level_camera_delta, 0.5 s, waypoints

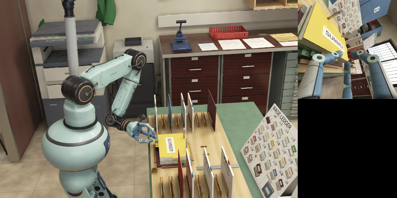R -33 955 1532, 82 10 -56, -40 -60 -70, 26, tips 0 -23 146, 18 10 147, -18 10 146. Base. Camera 1058, -2 44 90, 100 5 0

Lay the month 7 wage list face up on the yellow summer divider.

R550429546517495519499t500501500i500500500m500500500 B500500500
